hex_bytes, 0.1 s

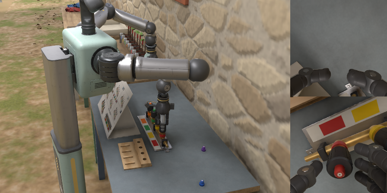R 91 892 1420, 0 100 -1, 7 1 100, 45, tips 0 -32 145, 23 31 147, 0 31 147, -23 30 147. L 37 807 1943, 1 100 0, 91 -1 -41, 20, tips 0 20 129, 23 -102 129, 0 -18 130, -23 -102 129. Base. Camera 1006, 0 45 89, 100 0 0

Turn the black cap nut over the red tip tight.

7F68037FF8017F6585A62800800800800800800800800800800800800800800800800800800D6E800800800800800800800800800800800800800800800
